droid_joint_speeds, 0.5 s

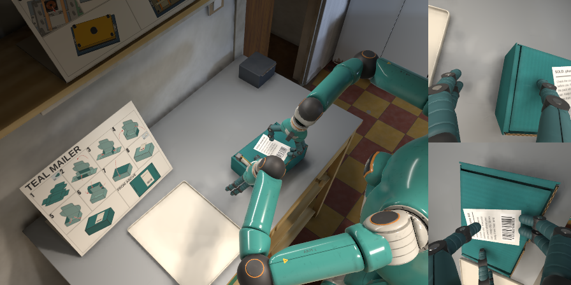R joints 96 34 -70 104 71 -90 -99, 464 20 932, 27 4 -96, -95 -14 -28, 62, tips 0 -40 139, 12 39 140, -12 39 140. L joints 63 69 -50 125 -125 73 -16, 499 188 911, 50 -17 -85, 1 -98 20, 126, tips 0 75 145, 12 -73 147, -12 -73 147. Torso joints 456. Base. Camera 120 775 2008, 40 -46 -80, -76 -64 -1

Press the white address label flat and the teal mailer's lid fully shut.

[0.00, 0.00, 0.00, -0.04, 0.00, 0.01, -0.03, 0.61, 0.000, 0.000, 0.000, 0.000, -0.003, 0.001, 0.000, -0.006, 0.000, 0.00, 0.00, 0.00, 0.00, 0.00, 0.00, 0.00, 0.08, 0.000, 0.000, 0.000, 0.000, 0.000, 0.000, 0.000, 0.000, 0.000, 0.000, 0.000, 0.000, 0.000]
